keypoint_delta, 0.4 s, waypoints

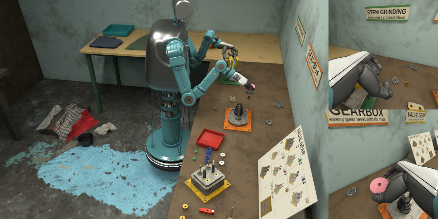R 478 891 1465, 65 71 27, 37 1 -93, 34, tips 17 13 124, 14 79 125, 6 45 62. L 428 849 1778, 27 76 -60, -91 0 -40, 26, tips 16 -18 107, 16 -75 107, 6 -44 74. Base. Camera 1086, -3 58 82, 100 5 0

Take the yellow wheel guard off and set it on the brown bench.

R499500502507499484496498512t501519497i502480496m500500500 L500500501496499498504499502t500502501i500500500m500500499 B508572468
